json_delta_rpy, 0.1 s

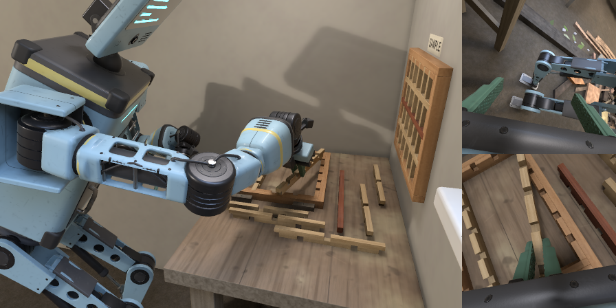R 646 29 852, 31 44 -84, 82 -57 0, 13. L 247 146 729, -21 -67 -72, -91 -12 39, 110. Camera 436 -908 1300, 1 92 -38, 100 -2 -2

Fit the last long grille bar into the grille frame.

{"right": {"position": {"x": 6.4, "y": 16.1, "z": -3.1}, "rotation": {"roll": -0.2, "pitch": -0.2, "yaw": 4.2}, "grip": 0.00}}
